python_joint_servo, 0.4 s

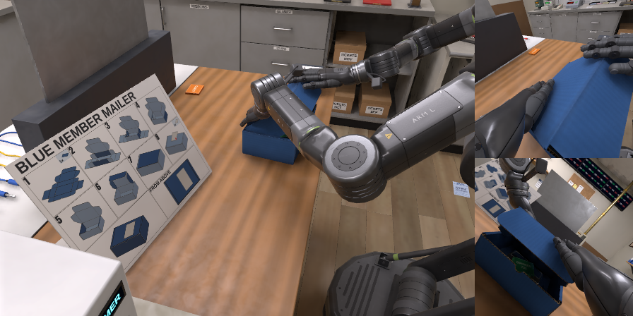R joints 46 36 -78 123 -8 -67 72, 441 -29 112, 44 16 -88, 83 30 47, 29, tips 56 104 75, 27 143 97, 5 153 102, -18 145 97, -40 123 85. L joints 48 39 -53 89 74 -61 19, 495 121 79, -29 -35 -89, -90 43 13, 30, tips 56 -104 75, 27 -144 96, 4 -153 102, -17 -142 101, -39 -123 85. Torso joints 379. Base. Camera 142 959 637, 40 -70 -59, -87 -49 0
right.servo_j([0.795, 0.637, -1.361, 2.149, -0.142, -1.161, 1.258])
right.gripper.move(0.029)
right.move_thumb(0.056, 0.104, 0.075)
right.move_index(0.027, 0.143, 0.097)
right.move_middle(0.005, 0.153, 0.102)
right.move_ring(-0.018, 0.145, 0.097)
right.move_little(-0.040, 0.123, 0.085)
left.servo_j([0.832, 0.682, -0.924, 1.556, 1.290, -1.060, 0.338])
left.gripper.move(0.030)
left.move_thumb(0.056, -0.104, 0.075)
left.move_index(0.027, -0.144, 0.096)
left.move_middle(0.004, -0.153, 0.102)
left.move_ring(-0.017, -0.142, 0.101)
left.move_little(-0.039, -0.123, 0.085)
torso.move(0.379)
base.move(0.000, 0.000, 0.000)

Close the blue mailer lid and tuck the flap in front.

right.servo_j([0.754, 0.631, -1.372, 2.255, -0.183, -1.268, 1.247])
right.move_index(0.027, 0.142, 0.098)
right.move_little(-0.040, 0.122, 0.086)
left.servo_j([0.828, 0.683, -0.924, 1.555, 1.292, -1.059, 0.334])
left.move_thumb(0.055, -0.104, 0.075)
left.move_index(0.027, -0.143, 0.097)
left.move_ring(-0.018, -0.145, 0.096)
